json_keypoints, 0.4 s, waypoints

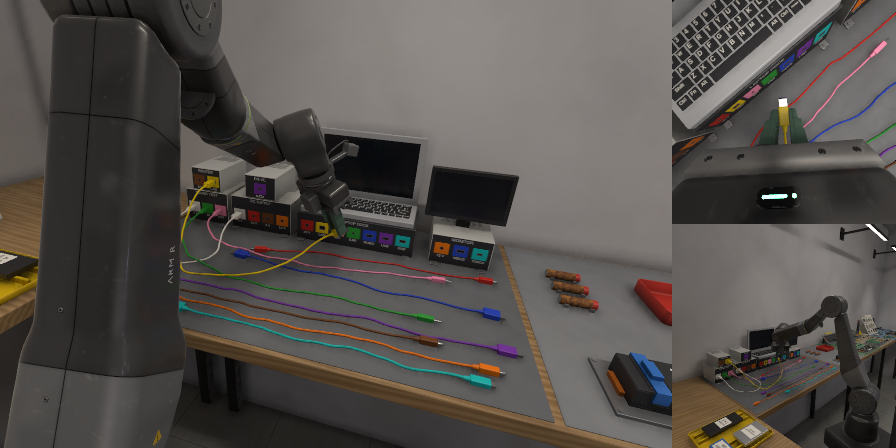R 632 123 77, 41 -14 -90, -32 -95 0, 14. Base. Camera 27 -227 392, 79 46 -40, 53 -85 6
{"arm": {"points": [582.9, 140.0, 185.0, 637.6, 139.1, 76.9, 626.9, 107.1, 77.0]}, "base": [0.0, 0.0, 0.000]}

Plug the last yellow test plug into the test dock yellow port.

{"arm": {"points": [562.1, 156.6, 187.5, 612.8, 172.7, 79.5, 615.1, 152.8, 79.5]}, "base": [0.1, -0.1, 0.000]}
